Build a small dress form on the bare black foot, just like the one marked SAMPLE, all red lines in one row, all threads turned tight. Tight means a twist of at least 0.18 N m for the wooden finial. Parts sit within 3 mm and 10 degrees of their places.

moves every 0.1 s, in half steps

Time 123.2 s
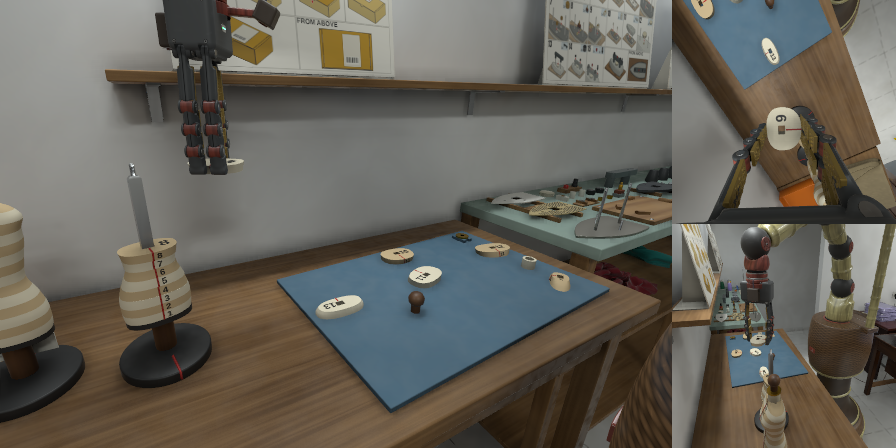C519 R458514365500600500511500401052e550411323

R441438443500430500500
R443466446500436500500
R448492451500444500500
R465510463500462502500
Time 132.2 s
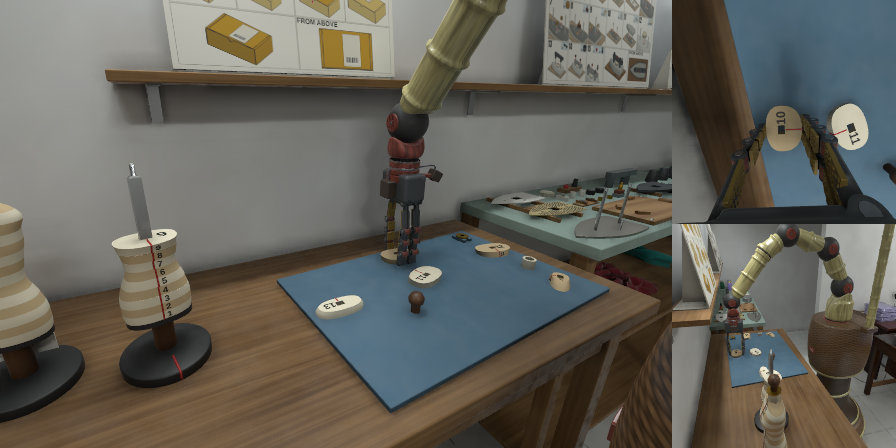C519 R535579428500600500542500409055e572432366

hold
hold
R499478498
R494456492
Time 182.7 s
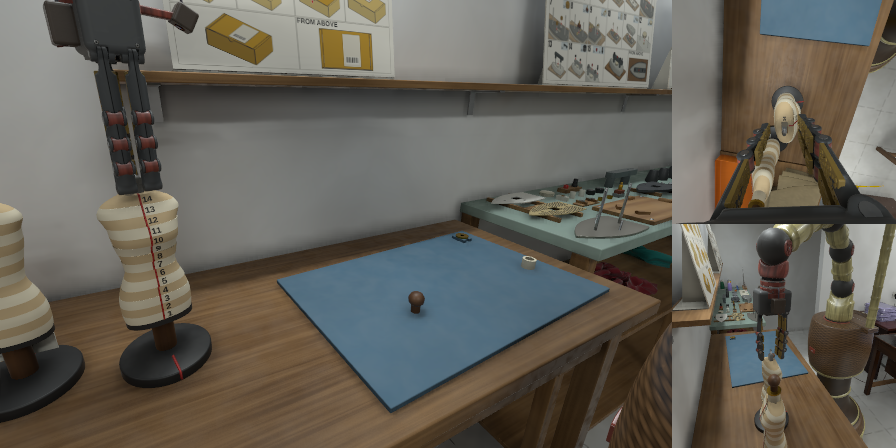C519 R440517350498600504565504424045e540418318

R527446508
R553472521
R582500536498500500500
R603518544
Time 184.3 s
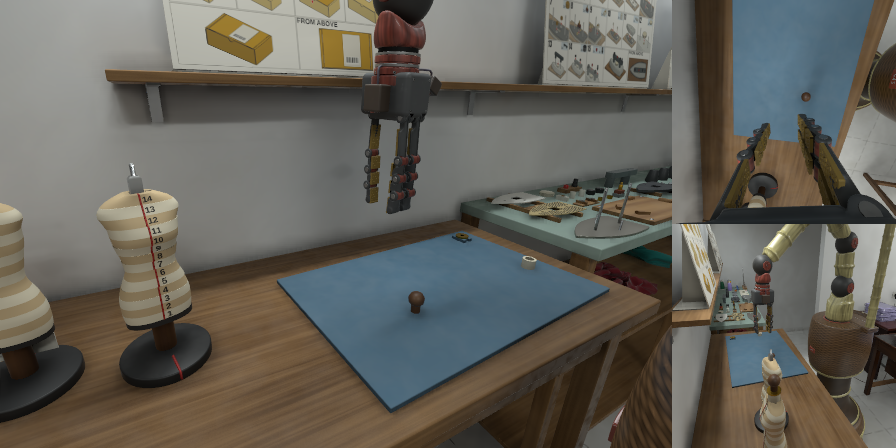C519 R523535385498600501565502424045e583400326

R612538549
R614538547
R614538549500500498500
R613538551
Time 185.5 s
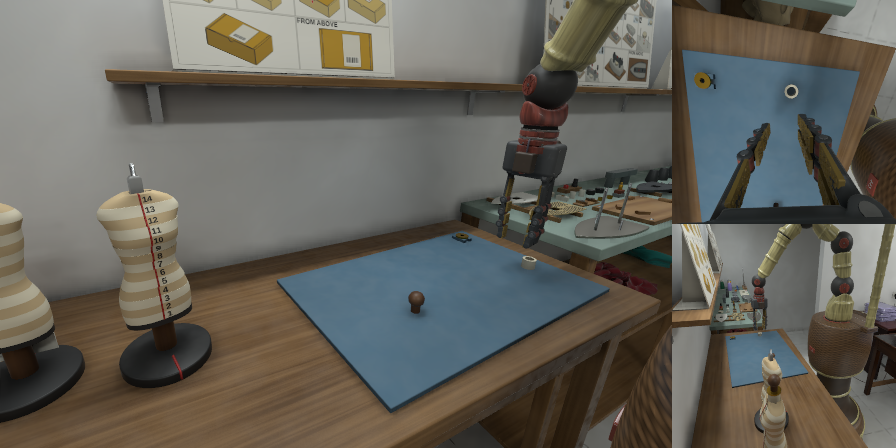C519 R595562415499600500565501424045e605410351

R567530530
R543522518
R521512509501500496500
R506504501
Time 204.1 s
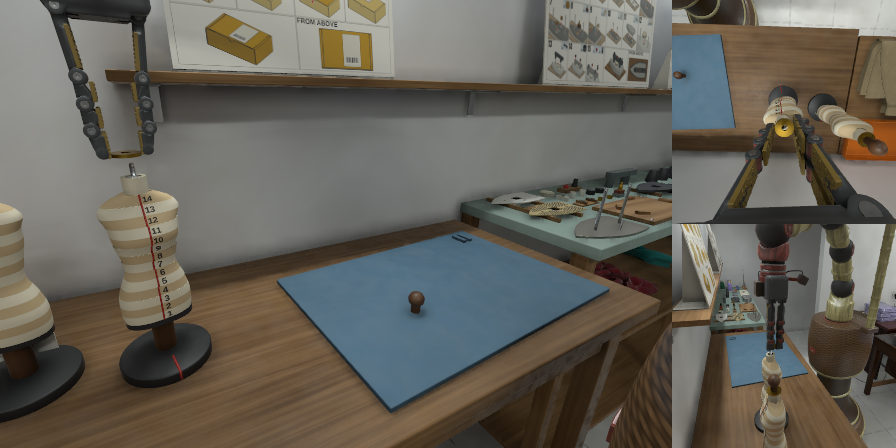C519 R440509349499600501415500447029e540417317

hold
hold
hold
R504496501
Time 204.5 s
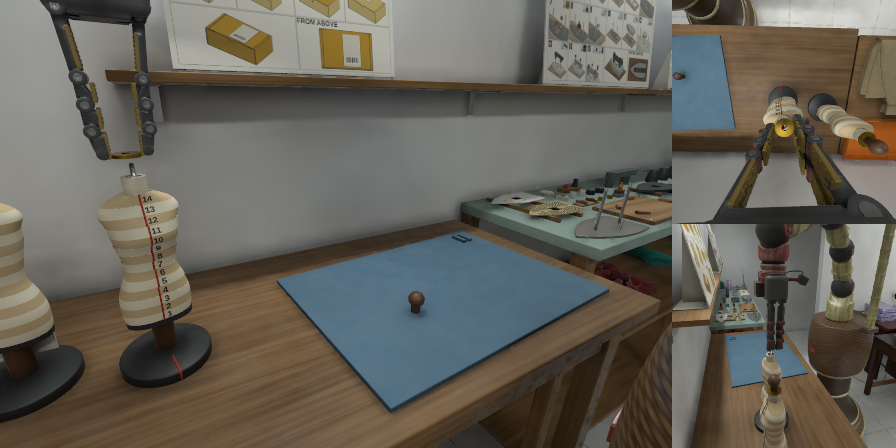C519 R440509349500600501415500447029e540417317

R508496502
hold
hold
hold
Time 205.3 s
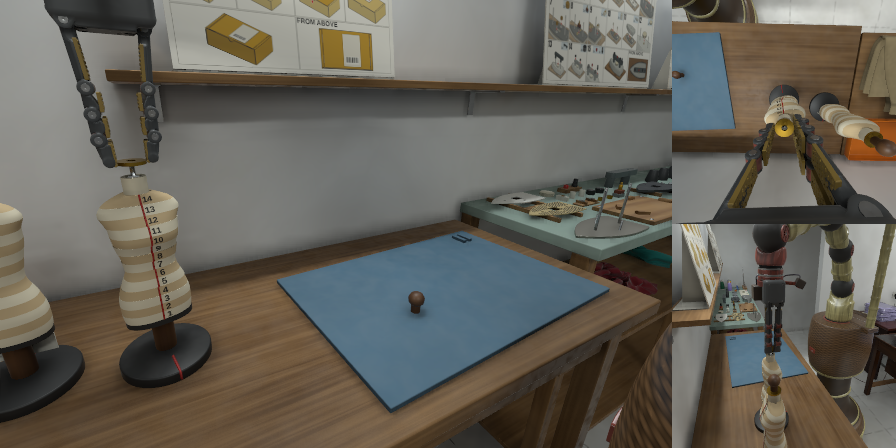C519 R440512350500600501415500447029e539418318

R504514499
R503512497
R504506499
hold
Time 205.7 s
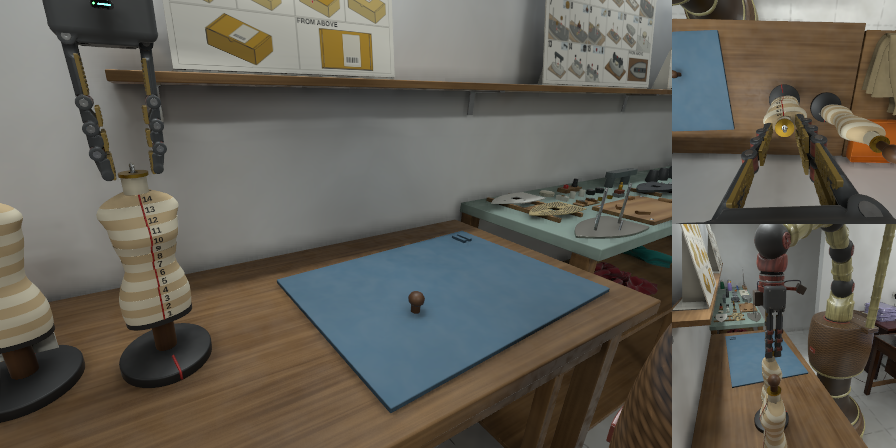C519 R440515350500600502415501447041e539418318

hold
hold
hold
hold
R504476499
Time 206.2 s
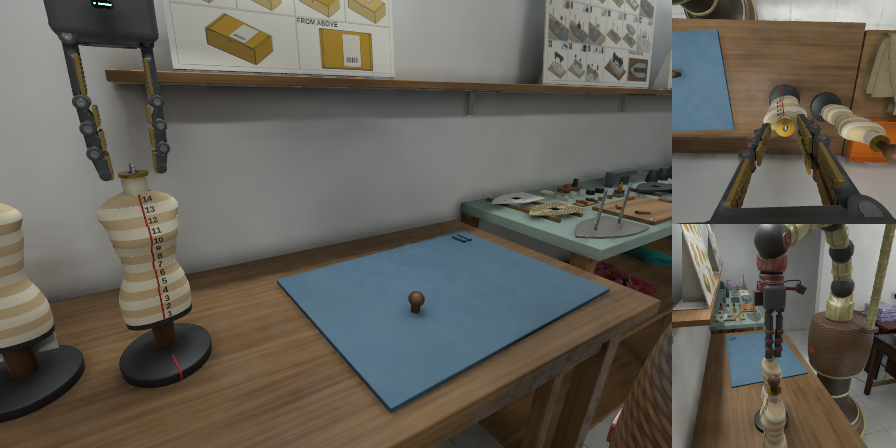C519 R441515350500600502415501447043e539418318

R512458503500498500500
R535450510500494500500
R562460516500488500503
R587484524500480500500
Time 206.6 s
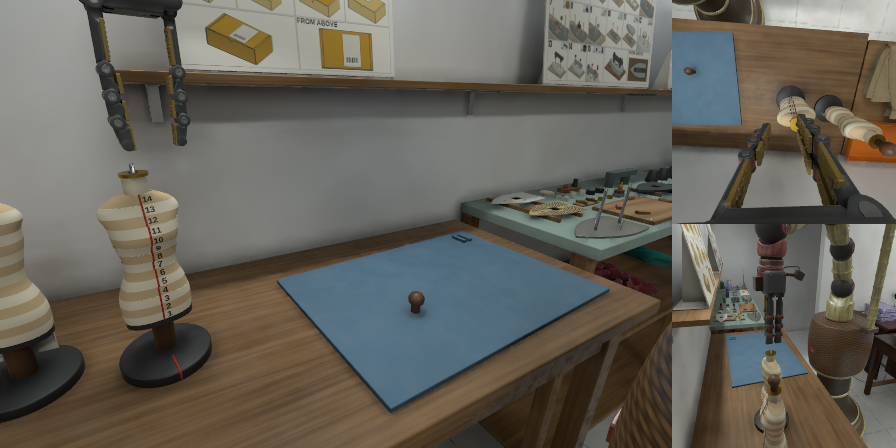C519 R449506353499600502419500441043e546412318

R606514531500476500500
R610542532498476500500
R608558531499476498500
R604566528500474498500
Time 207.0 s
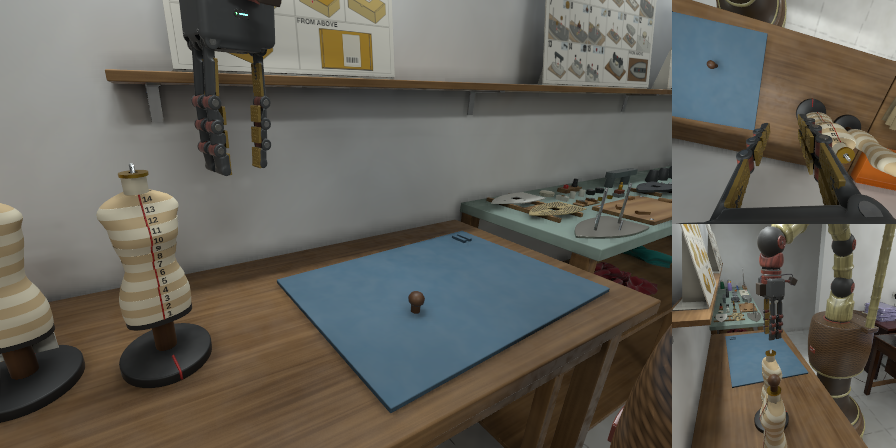C519 R472517360499600501431500427046e560405319

R602568528500474498500
R604568528500476498500
R604568528500476498500
R602568530500476498500
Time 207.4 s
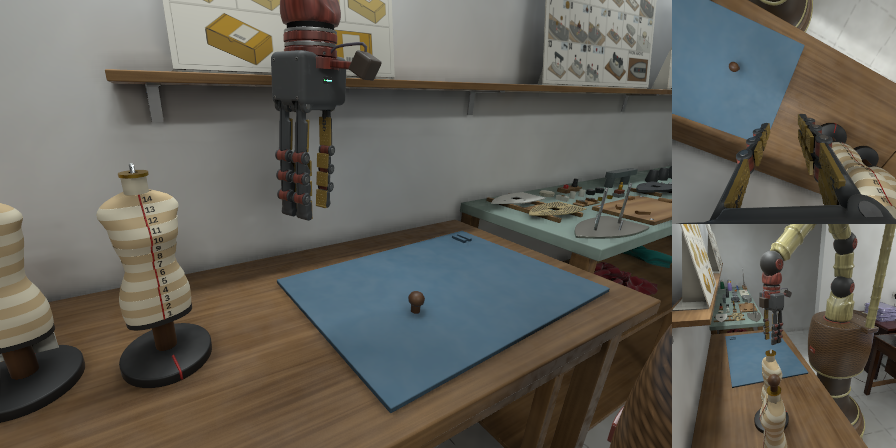C519 R494532365499600500446500416046e569403320

R602570530500476498500
R602572528500476498500
R600572528502476500500
R600572528502476499500
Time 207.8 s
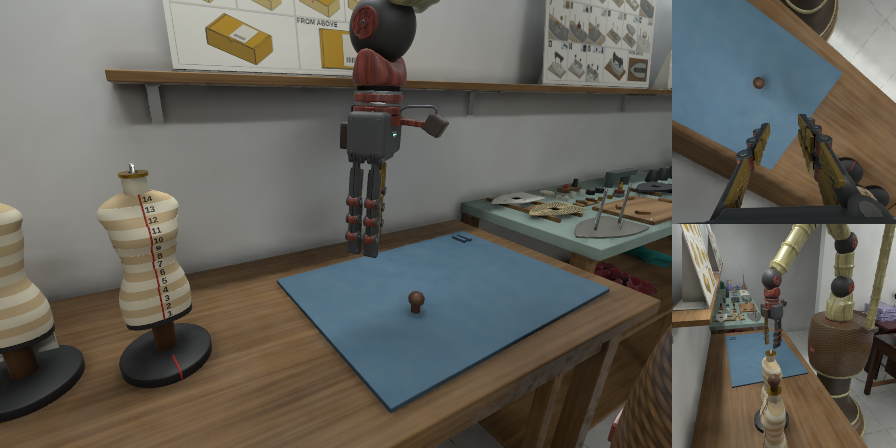C519 R516549371499600500463499407046e574404325

R598570529500478498500
R584562526500480498500
R569554520502484499500
R547540511502490499500
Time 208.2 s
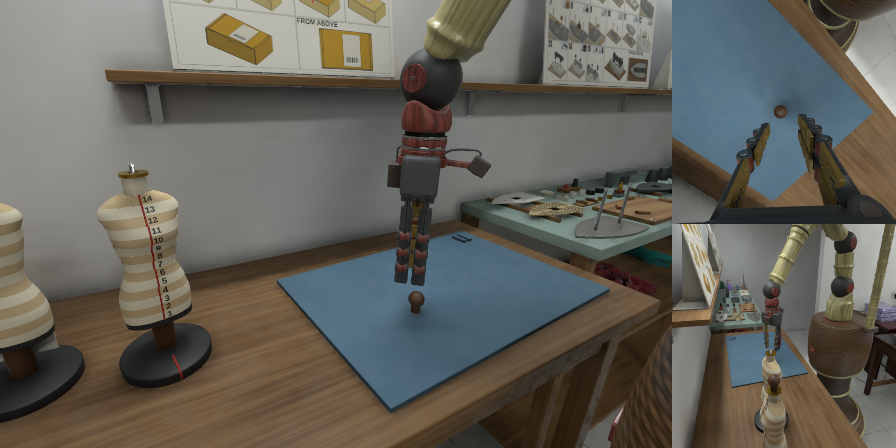C519 R531561376499600499475499403046e577407331

R527528506502494499500
R512512503
R506502501
R502496500500500500500
hold
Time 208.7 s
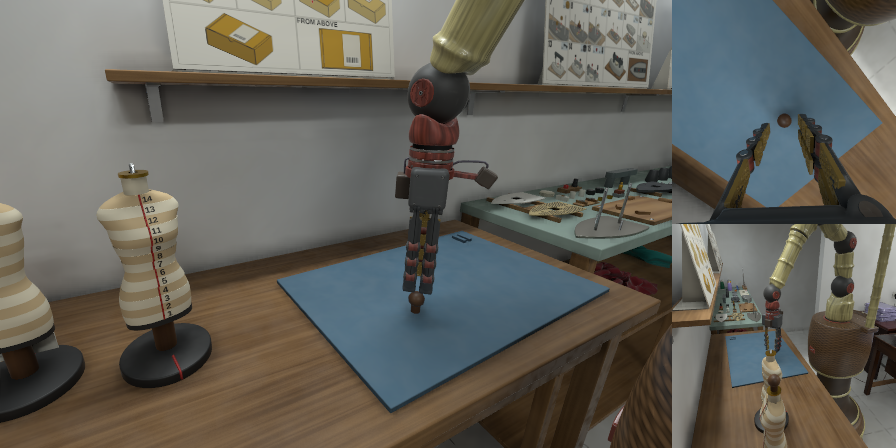C519 R535565377500600500478500403046e576409334

hold
R502512499
R504528499
R504536499
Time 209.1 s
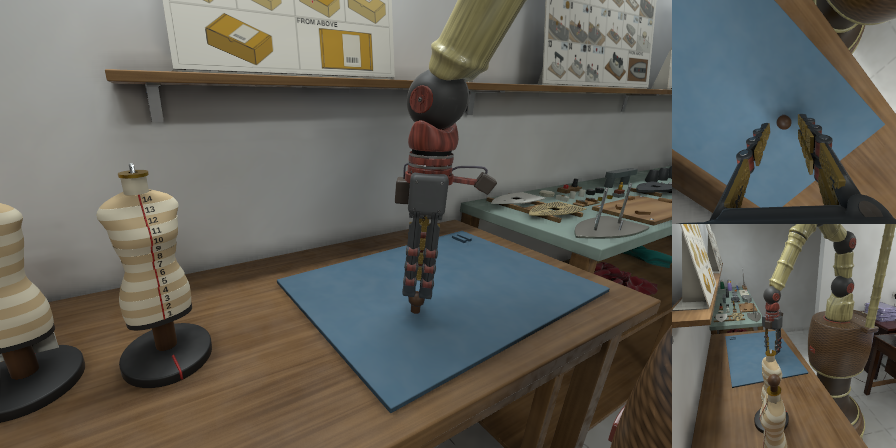C519 R535567376500600500478500403046e575411335

R504534501500500500475
R504526499
R502516499
R502506499
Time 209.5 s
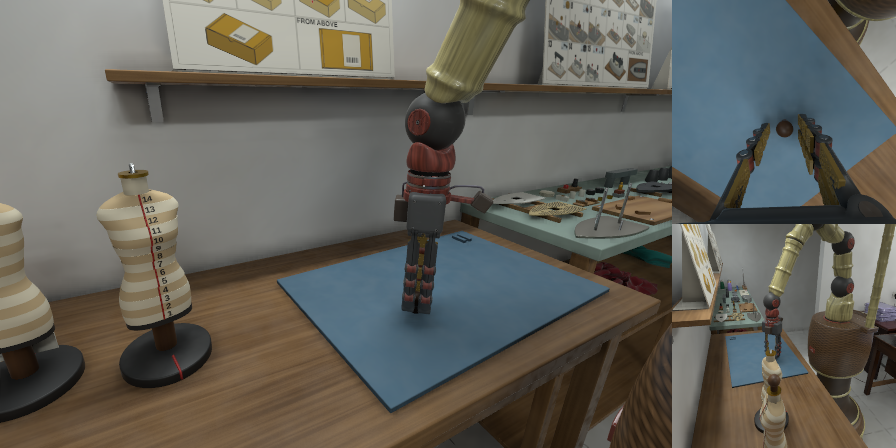C519 R535575377500600500478500403045e572415338

hold
hold
hold
hold
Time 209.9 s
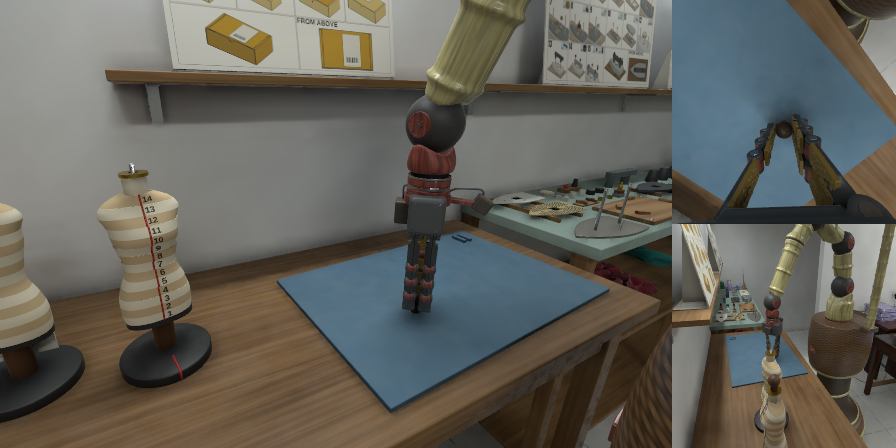C519 R535575376500600500478500403026e572415338

hold
hold
R500476500
R493452496
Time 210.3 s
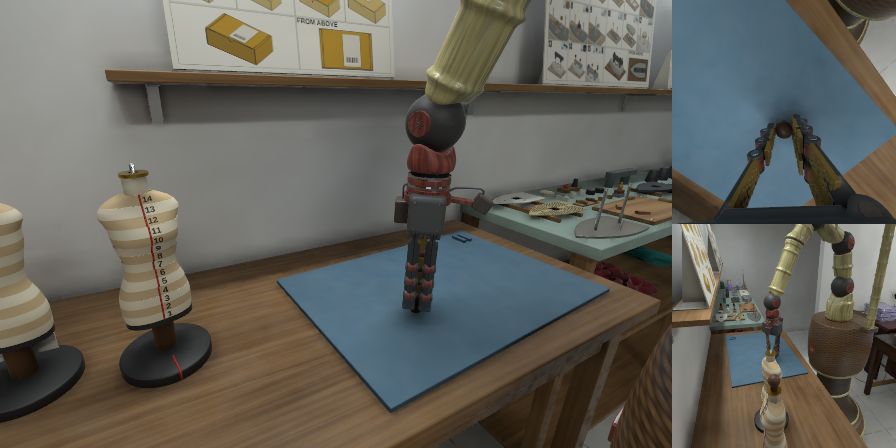C519 R535574377500600500478500403025e572414338

R466430488
R439420482
R417416477
R409416475
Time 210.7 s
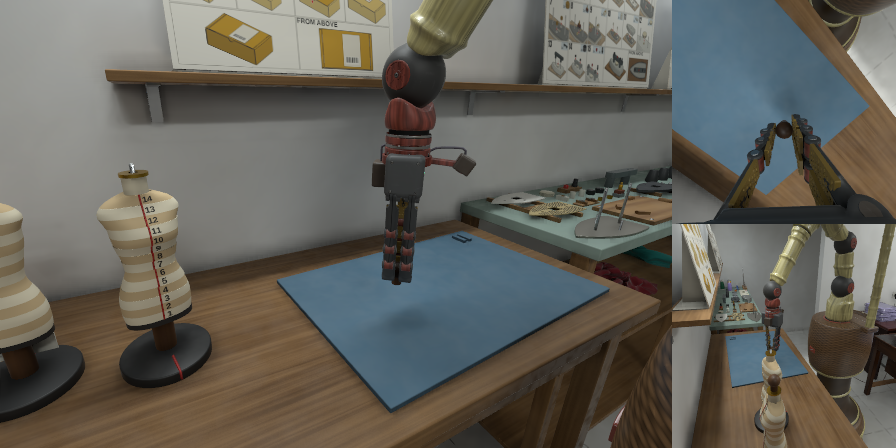C519 R523558373501600501478501403025e574407329

R405418474
R406418472
R406420472
R404420471
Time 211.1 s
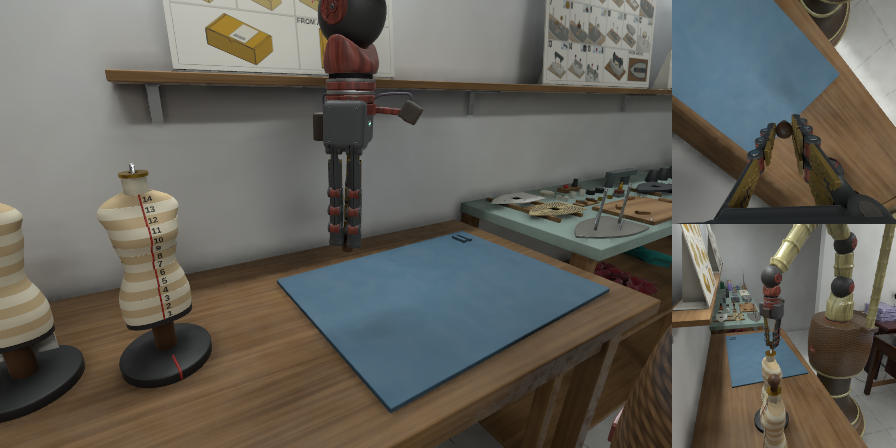C519 R502541368501600501478501403025e570404323

R404420471
R404420471
R404422471
R404424473
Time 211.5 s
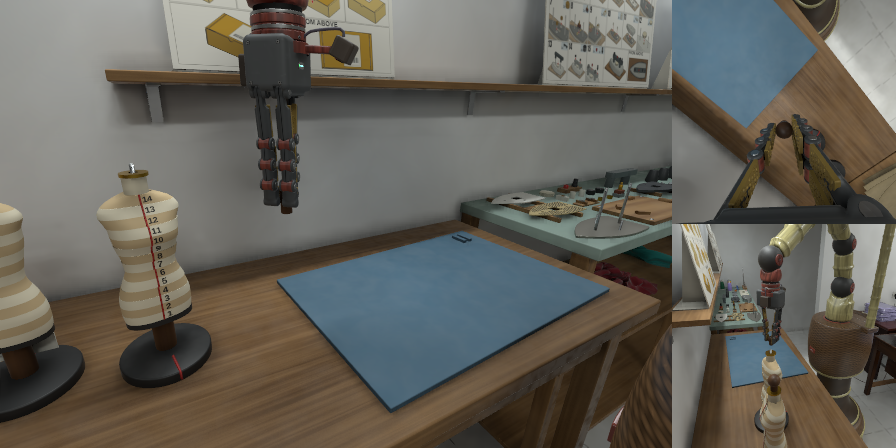C519 R483527363501600501478501403025e563404320

R404424473
R404424471
R402428471
R400436471499500504500
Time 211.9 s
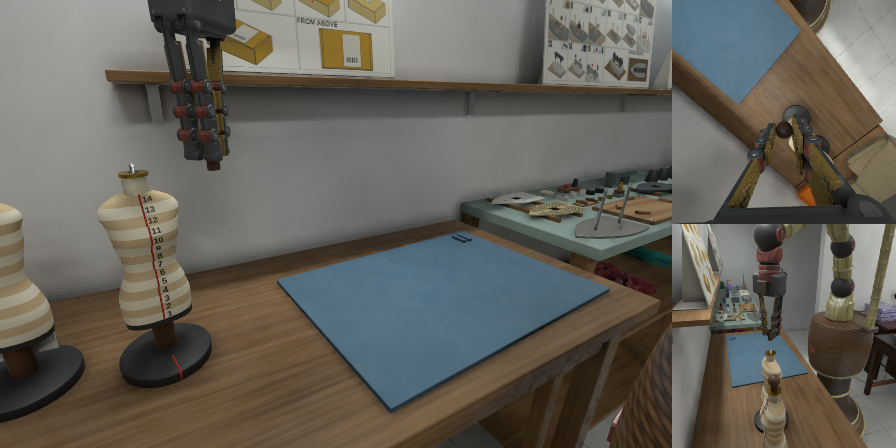C519 R459509357501600500478501403025e553408319

R406454472
R418474475
R441494482
R463504489
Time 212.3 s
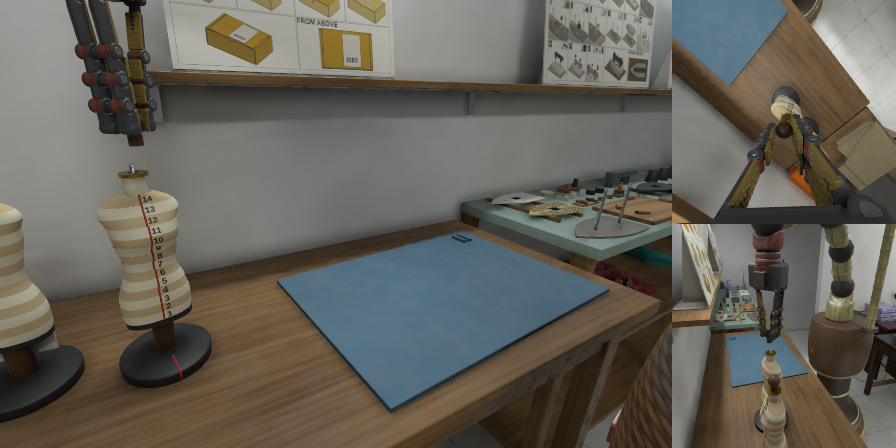C519 R441503352501600500477500403025e540416319

R487504495
hold
hold
hold
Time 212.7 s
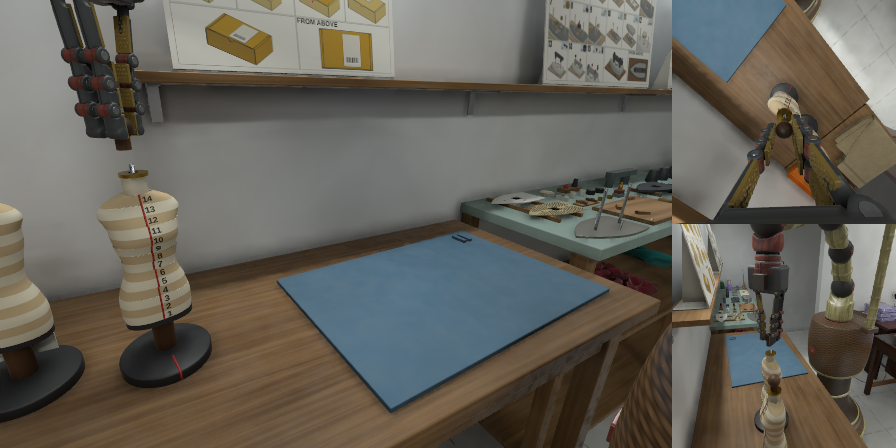C519 R439504351499600500478500403025e539417319

R506502499
R509506498
R511508496
R511508496
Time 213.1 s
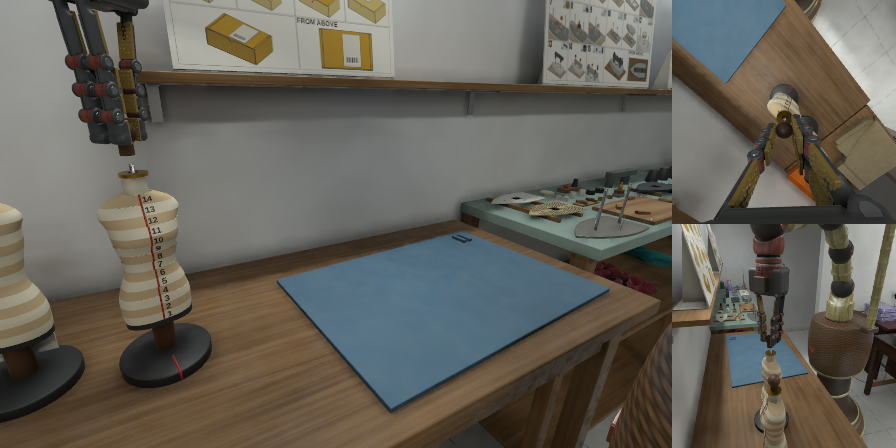C519 R440506351500600500478500403025e540417319

R509508498
R506508499
R504510499
R502510499
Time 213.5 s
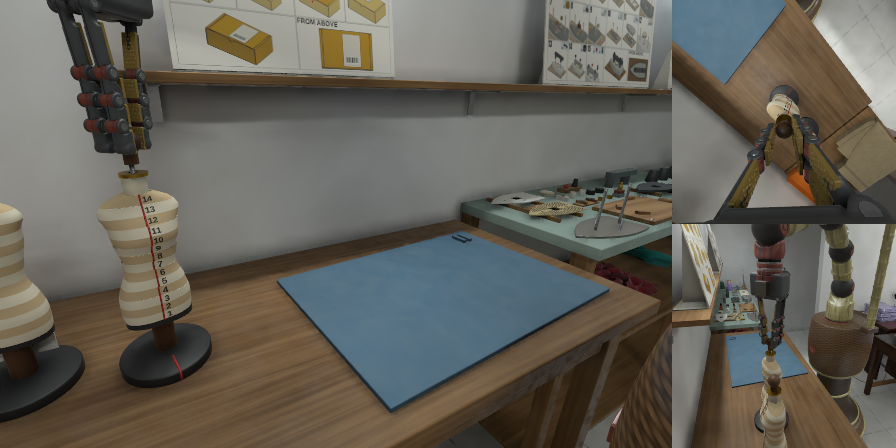C519 R440508350500600500478500403025e540417319

R502506499
hold
hold
R504496501500512500500
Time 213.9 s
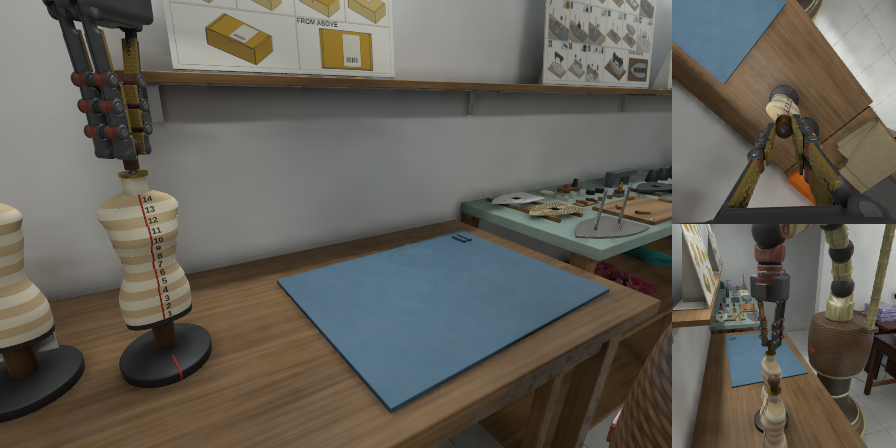C519 R440510350500600500478500403025e540417319

R502496500500526500500
R502496500500546500500
R502496500500566500500
R502496500500582500500
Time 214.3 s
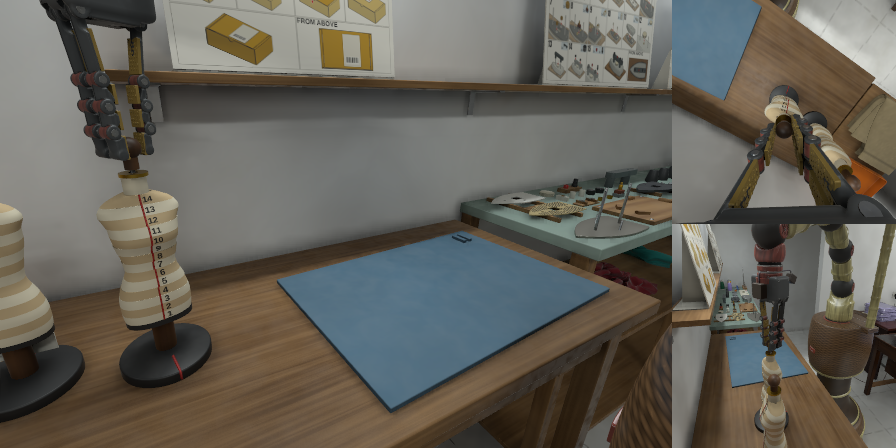C519 R440510350500600500447500415025e539418319

R502496500500590500500
R502496500500594502500
R502496500500596502500
R502496500500598502500
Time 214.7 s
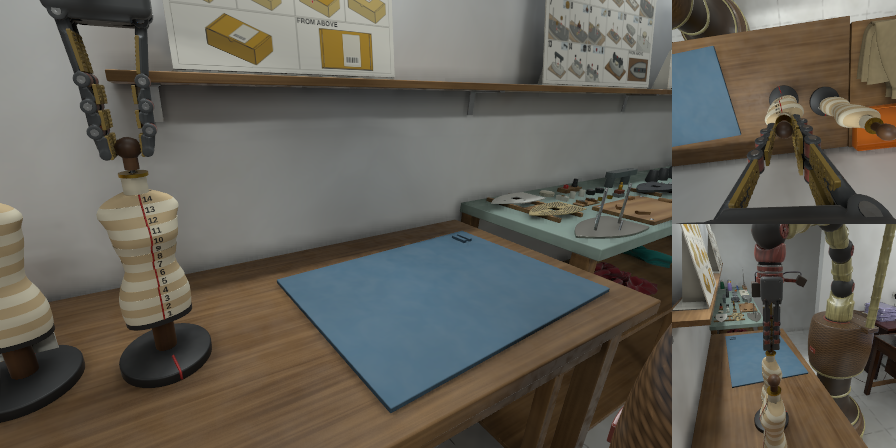C519 R440510350500600500405500469025e539418319

R502496500500596502500
R502496500500596502500
R502496500500596502500
R502496500500596502500
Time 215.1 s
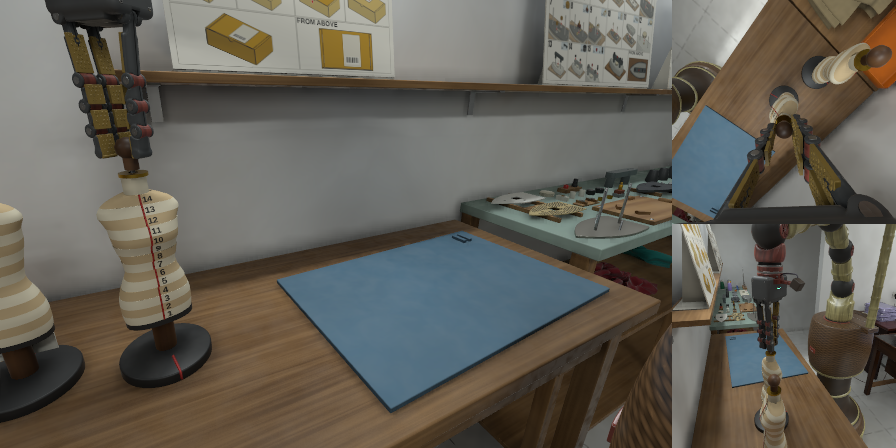C519 R440510350501600500408500539025e539418319

R502496500500596502500
R502496500500596500500
R504496501500596500500
R504496501500586502500
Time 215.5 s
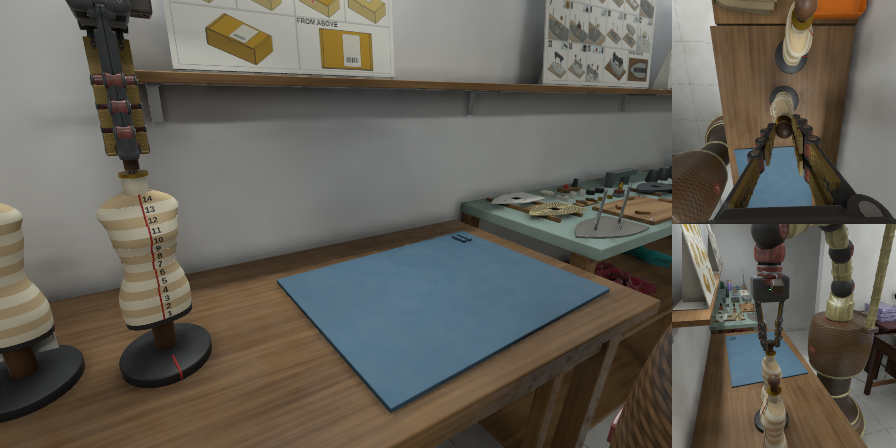C519 R440510350501600500457500590025e539418319

R504496501500574502510
R504496501500556500500
R504496501500534500500
R504496501500504500500
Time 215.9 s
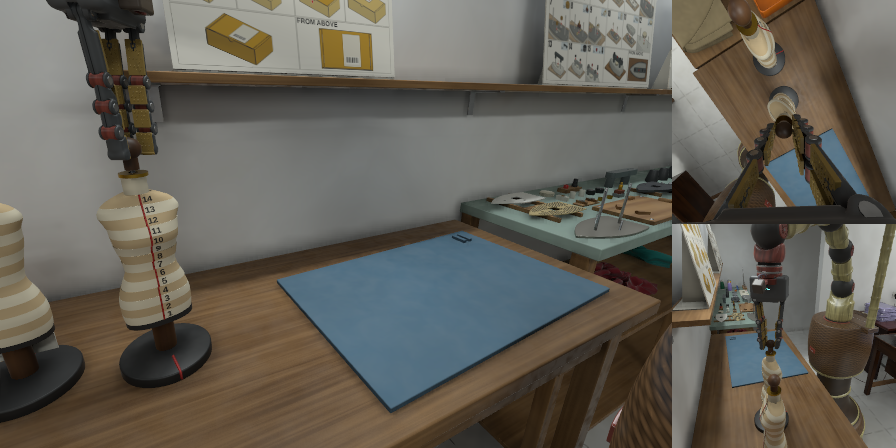C519 R440510350500600500498500600029e539418319

R504496499500476500500
R502496499500448500500
R502496499500428500500
R504496499500410500500
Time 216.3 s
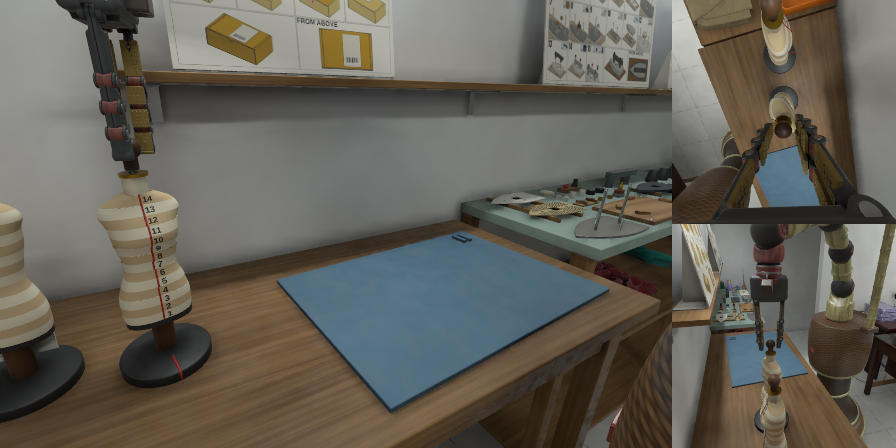C519 R440510351501600500465500593035e539418319

R504496499502398500500
R504496499502394500500
R504496499500392500500
R504496501500392500500
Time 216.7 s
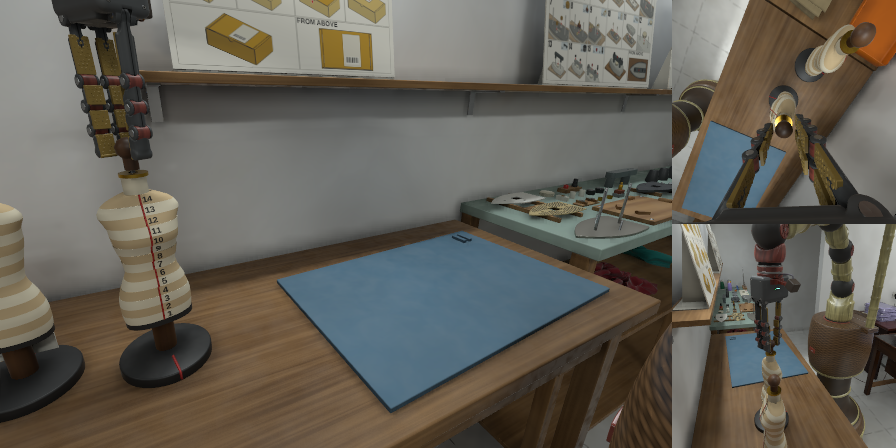C519 R440510350500600500409500541035e539418319

R502496500500392500500
R502496499500392500500
R504496499500394500500
R504496499500394500500
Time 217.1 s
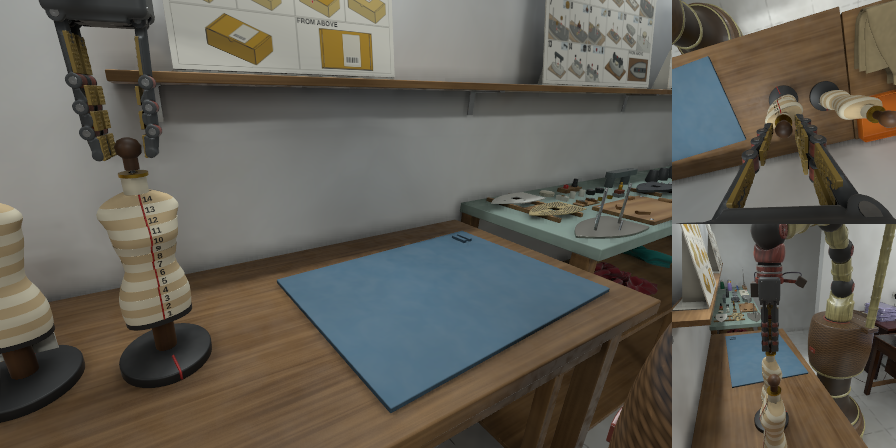C519 R440510350500600500407500463035e539418319

R504496499502392500500
R502496499502392500500
R502496499500392500500
R504496501500392500500
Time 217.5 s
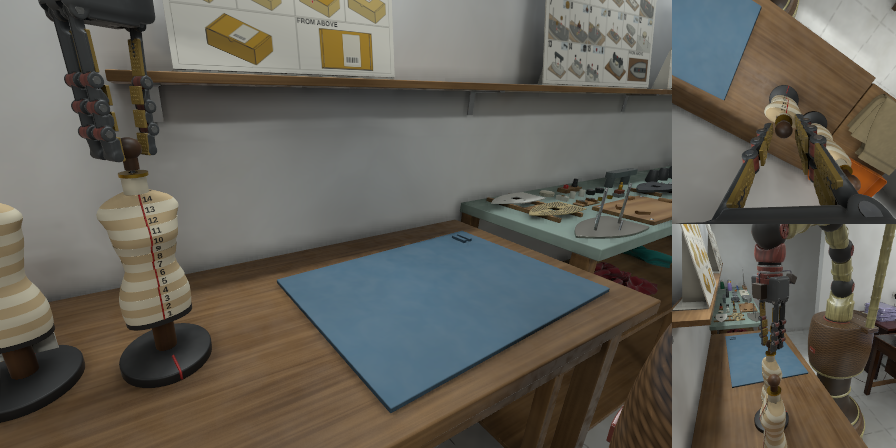C519 R440510350500600500463500407035e539418319

R504496501500394500500
R504496499500394500500
R502496499502392500500
R502496499502392500500
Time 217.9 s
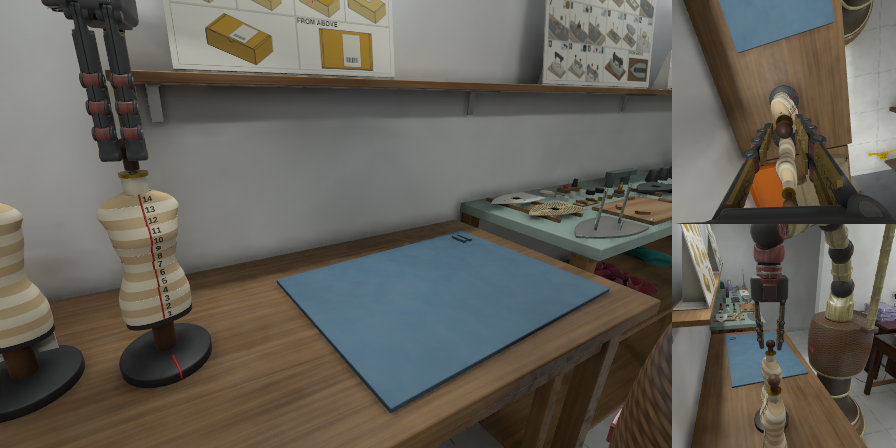C519 R440510350500600500541500409035e539418319

R504496499500392500500
R504496501500392500500
R504496501500394500500
R502496499502394500500
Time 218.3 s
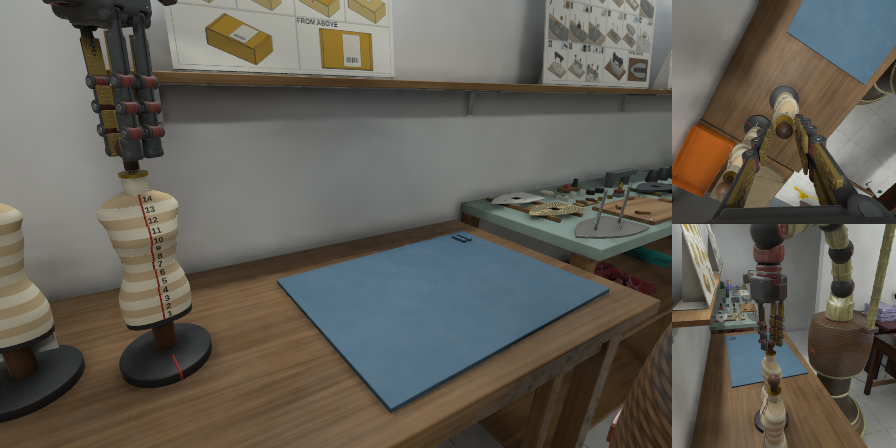C519 R440510351501600500594499466035e539418319

R502496499501392502500
R504496499500392500500
R504494501500394500500
R504496501500404500500
